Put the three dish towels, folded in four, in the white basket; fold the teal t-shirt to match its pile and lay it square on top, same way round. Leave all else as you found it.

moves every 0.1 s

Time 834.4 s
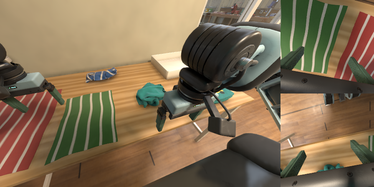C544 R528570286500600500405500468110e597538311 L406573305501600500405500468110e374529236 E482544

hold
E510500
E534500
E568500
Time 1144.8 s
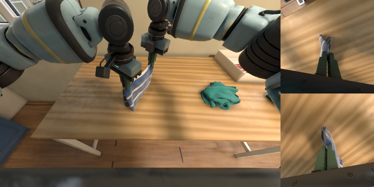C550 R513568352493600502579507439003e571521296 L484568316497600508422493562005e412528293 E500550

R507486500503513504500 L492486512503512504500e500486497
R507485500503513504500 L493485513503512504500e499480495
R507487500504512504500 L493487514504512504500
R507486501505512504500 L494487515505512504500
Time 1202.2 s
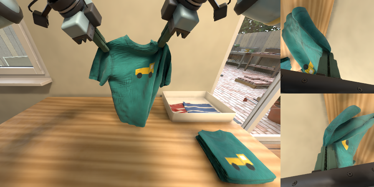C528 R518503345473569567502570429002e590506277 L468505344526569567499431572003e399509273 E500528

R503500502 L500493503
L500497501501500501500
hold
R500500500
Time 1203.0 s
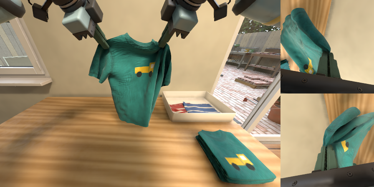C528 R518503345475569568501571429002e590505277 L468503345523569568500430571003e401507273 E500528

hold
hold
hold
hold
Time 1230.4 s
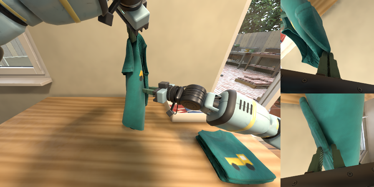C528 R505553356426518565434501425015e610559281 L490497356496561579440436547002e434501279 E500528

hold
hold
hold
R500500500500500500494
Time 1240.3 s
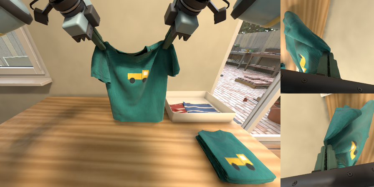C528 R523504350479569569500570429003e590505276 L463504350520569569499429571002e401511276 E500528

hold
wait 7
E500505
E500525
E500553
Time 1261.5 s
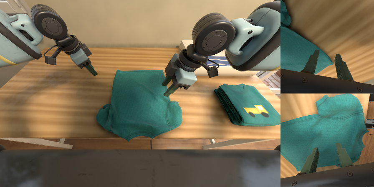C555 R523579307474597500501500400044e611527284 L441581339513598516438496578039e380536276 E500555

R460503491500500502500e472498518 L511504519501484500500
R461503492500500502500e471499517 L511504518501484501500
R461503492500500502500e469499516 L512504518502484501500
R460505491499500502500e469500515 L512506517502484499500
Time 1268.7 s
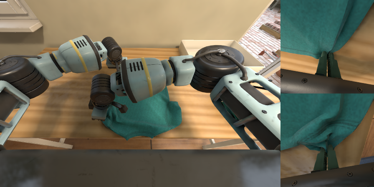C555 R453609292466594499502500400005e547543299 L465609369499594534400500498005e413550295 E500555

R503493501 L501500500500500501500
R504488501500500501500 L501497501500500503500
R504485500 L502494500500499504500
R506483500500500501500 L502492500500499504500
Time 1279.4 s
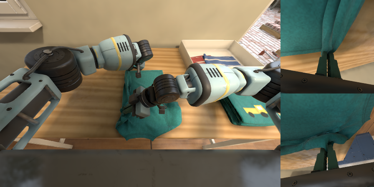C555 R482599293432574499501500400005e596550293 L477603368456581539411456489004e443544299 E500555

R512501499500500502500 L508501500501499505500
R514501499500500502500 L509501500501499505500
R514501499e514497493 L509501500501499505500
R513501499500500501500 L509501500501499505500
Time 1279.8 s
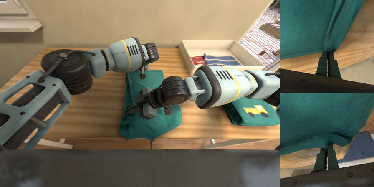C555 R488599292430572499501500400005e602550290 L481603368448576539415449487004e451546297 E500555

R513502499 L509502500502499505500
R512502499500500501500 L509502500502499505500
R510501499 L508501500501500504500
R509501500 L506501500
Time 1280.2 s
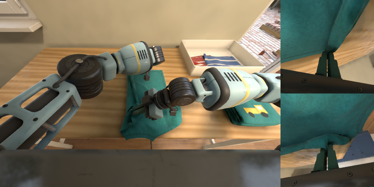C555 R493600292429571499501500400005e608550287 L485603368443572540418444485004e460548295 E500555

L503501500500500501500
hold
R500500500
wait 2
R497500500
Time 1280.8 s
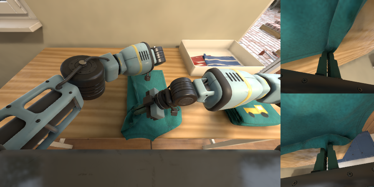C555 R494600292429571499501500400005e609550286 L485604368443572540419443485004e462548295 E500555

R495500500 L498500501
R493500499 L497500501500500501500
R492500499 L497500500
R492502499 L497501500500499502500
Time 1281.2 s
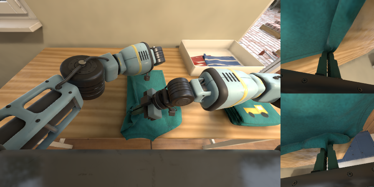C555 R491600292429571499501500400005e606551288 L484604369442571540419443485004e461548295 E500555

R492503500 L496501500
R493504499 L497502500500500501500
R494505499 L497503500501500501500
R495506500 L498504500
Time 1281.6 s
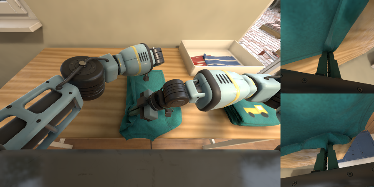C555 R488602291429571499501500400005e603552289 L483605369441570540421441484004e461549295 E500555

R496505500 L498503500500500501500
hold
hold
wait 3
R504501500 L502500500
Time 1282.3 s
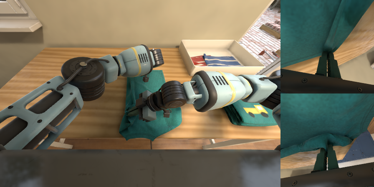C555 R487603291429571499501500400005e602553289 L482605369440569540421441484004e461550295 E500555

R508501500500500501525 L504500500499500500518
R509500499 L505499499
R509500500500500500523 L504497499
R508500500 L503497500
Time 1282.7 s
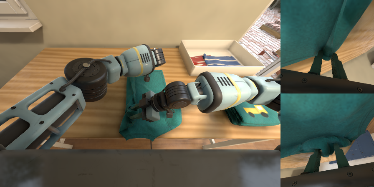C555 R491603291429570499501500400034e606553287 L484605368440570539421440485022e463550294 E500555

R508500500 L503498500500500499500
R512499500e511494494 L506498498500501497500
R517497501500500500504e515491491 L509495496500501494500
R522493501 L512491493499501491503
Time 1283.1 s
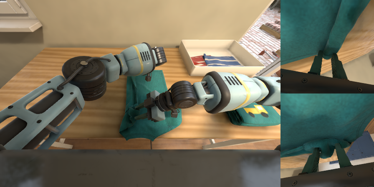C555 R496602291429570499501500400038e611551284 L487603367444572540418444486022e462548295 E500555

R527488500500500499500 L513488491498502488504
R531482501500500495500 L510484490497503486500e470483508
R532479503500500491500 L505480489497503484500e464482509
R531478505500499488500 L499477486496502484500e460483507
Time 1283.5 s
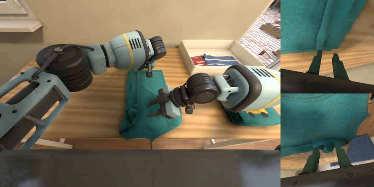C555 R509595292434575499501500400038e620544278 L491596363461583539408462490026e450541298 E500555

R527479506500499487500 L496477485495502485500
R516486504500500491500 L497485490497501491503
L498495497
R501500501
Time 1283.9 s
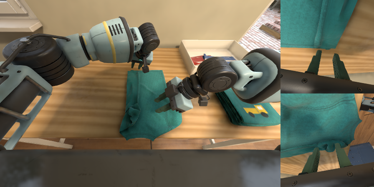C555 R517589294444583499502500400038e622537276 L490590359474589537403475493029e439538299 E500555

L500501501500500500500
R500500500
hold
R501500501 L499500498500500500497
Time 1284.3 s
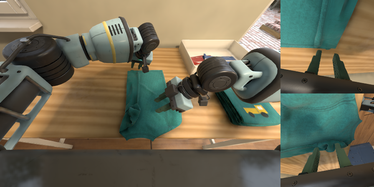C555 R517589294444583499502500400038e622537276 L490590359474589537403475493029e439538299 E500555

R507499506499503499500 L494498492499500498500
R514496511499506497500 L487497485497501496496
R520494515498510495500 L482496479495501494500
R523494518497513493500e506489493 L479495475494501493497
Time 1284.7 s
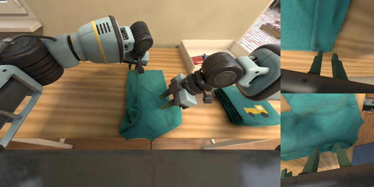C555 R522588298447585502493498400038e624536273 L486589353480592534402480495023e429538298 E500555

R526494519497513492500e504488494 L477495473494501492500
R528493520497513493500e505489493 L476495471494501492497
R527493521496514493500 L477495470494501492500
R525494522496514493497 L479495470494501492497
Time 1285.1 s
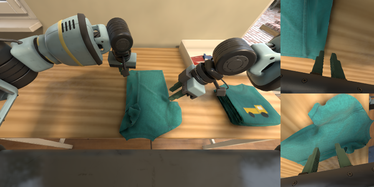C555 R533585306457590507475496403038e627531270 L477587342490596527400491498017e410539294 E500555

R521495523497514493500 L483497470494500492500e466502487
R517496524499515494500 L488498470494500493496
R512497526500515495500 L494500469494501494500
R507499527500516496500 L499502468494501494500
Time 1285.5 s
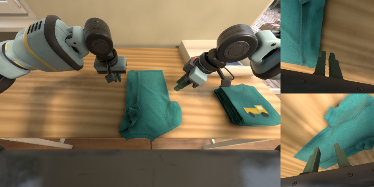C555 R541583318469594513451496413035e625529272 L471586327503598518400503499010e398541289 E500555

R504500529500516497500 L501502468494501495500
R503500529500516497500e487492512 L502502469495500495497
R502500529500516496500 L504503469495500495500
R501500529501516496500 L504503469495501495495
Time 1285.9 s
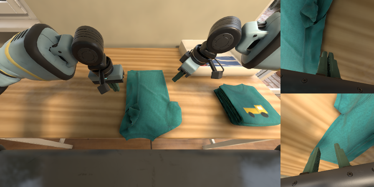C555 R543583330478595520431499427035e619526277 L472587313511599511401511499003e393544286 E500555

R501502528501517497500 L504504470495501495500
R500502526501517498497 L505505473495500495500e493504495
R497503524501516499500 L506507477496500496500
R495505523501516500500 L506509481497501497500
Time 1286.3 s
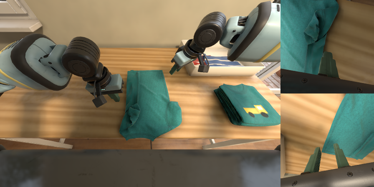C555 R542584342487596525415503447032e611525283 L474589302518598505402518499000e390546284 E500555

R494507523501517500500 L507510483497501498500
R493507522502517500500e481499512 L507510485497500498500
R493507520502516500500e480499512 L507511486498500497500
R493507519502515501500e481500511 L507511488498500498500
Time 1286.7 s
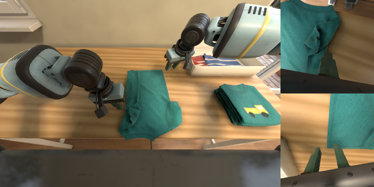C555 R539587352494595530405503470032e603525289 L477593294522598501402522499000e390550284 E500555

R493507516501512501500e484502509 L506510492
R493508514501509501500 L505511495
R493508513502508501500 L504511498500500499500
R493508512502508502500 L503511499
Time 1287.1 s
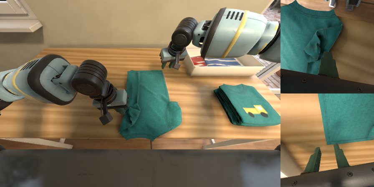C555 R536591358498595532401502486032e596528292 L480599292523597500403523499000e391553284 E500555

R494507511501507502500 L503510500
R495507510501507501500 L503509500
R495506509501506501500 L503508501
R495505507501504501500 L502507500
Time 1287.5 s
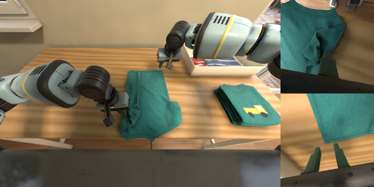C555 R534593362499594534400501496032e591530295 L481602292523597500403523499000e392556284 E500555

R498503504 L501504500
hold
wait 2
L500500500
L500501500
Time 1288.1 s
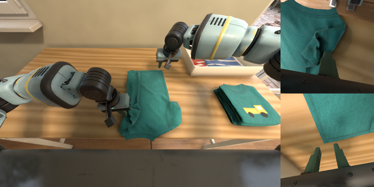C555 R533595364499594534400500498032e591531295 L481604292523597500403523499000e392556284 E500555

L501503500
L501505500
L501505500
L502505500
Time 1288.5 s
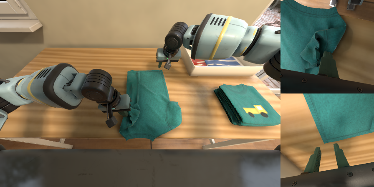C555 R533595364499594534400500498032e591530295 L482606292523597500403523499000e393557284 E500555

L502506500
L502506500
L502505500
L502505500
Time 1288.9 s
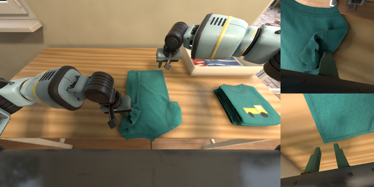C555 R533595364499594534400500498032e591530295 L482608292523597500403523499000e394559284 E500555

L501505500
L501504500
hold
L500499500
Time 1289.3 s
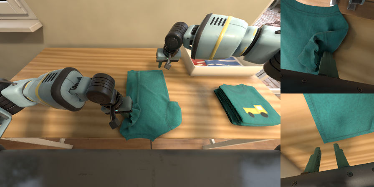C555 R533594364499594534400500498032e591530295 L483609292523597500403523499000e394559284 E500555

hold
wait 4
L500501500
hold
L501501500500500501514
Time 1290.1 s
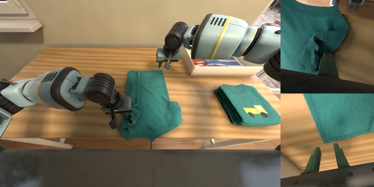C555 R533595364499594534400500498032e591531295 L483609292523597500403523499000e394559284 E500555

L505500500
L507499500500500500526
L507498500
L507498500500500500512
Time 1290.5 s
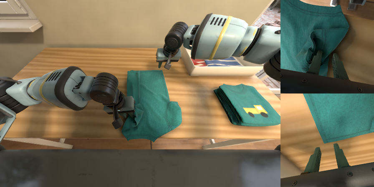C555 R533595364499594534400500498032e591530295 L486609292522598500403522499033e396559286 E500555

L507498500
L507498500500500500512
L507499500
L506499500500500500512
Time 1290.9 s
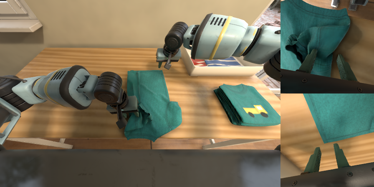C555 R533595364499594534400500498032e591530295 L489608292522598500402522499057e399560287 E500555

L506499500
L507498500501500500512
L507498500
L507498500500500500511
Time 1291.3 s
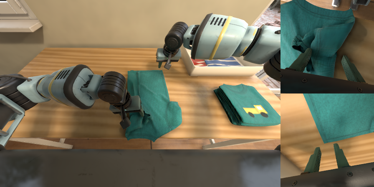C555 R533595364499594534400500498032e591530295 L491607292522598501402522499081e402559289 E500555

L507499500
L506499500500500499512
L506499500
L507498500500500500512
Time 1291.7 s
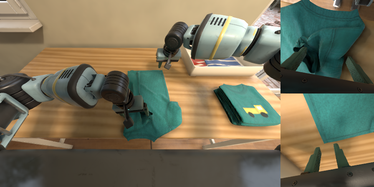C555 R533594364499594534400500498032e591530295 L494607292523597500403523499105e405560290 E500555

L507498500
L505499500
L502499500
hold
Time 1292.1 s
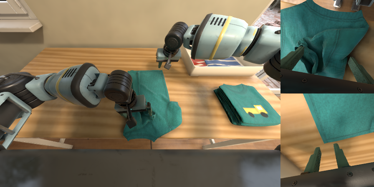C555 R533595364499594534400500498032e591530295 L496606293522597500403522499110e407559291 E500555

hold
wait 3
L501496500
L502492500
L502488500
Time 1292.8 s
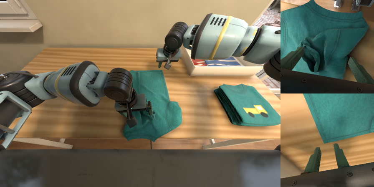C555 R533595364499594534400500498032e591530295 L497604293522597500403522499110e408559291 E500555

L502485500500500500495
L500483500
L498483500500500500480
L494483500
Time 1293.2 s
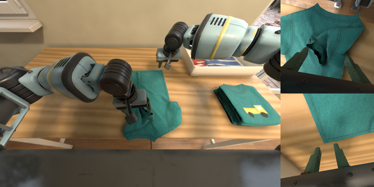C555 R533595364499594534400500498032e591530295 L496596292523597501403523499085e408555292 E500555

L490483500500500500469
L487485500
L487488500
L492493500
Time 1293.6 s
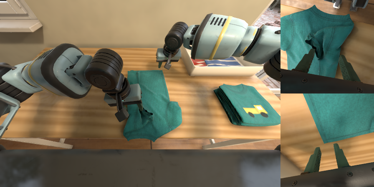C555 R533594364499594534400500498032e591531295 L491590292523597501403523499060e404552291 E500555

hold
hold
hold
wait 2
L502502499499498502496
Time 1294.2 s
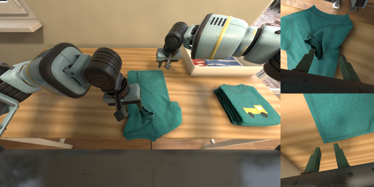C555 R533595364499594534400500498032e591530295 L491590292523597501403523499060e403551291 E500555

L504504497499495503486
L505506496499493505500
L505507495499491506491
L506507495499490506500
